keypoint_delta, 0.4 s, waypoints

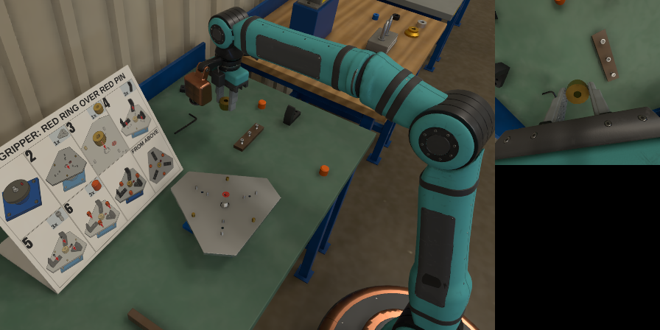R 2 733 948, 0 100 1, 72 1 -70, 37. Base. Camera 832, 6 72 69, 100 -8 0

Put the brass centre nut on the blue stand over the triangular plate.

R500450371494500462506500534 B500499500
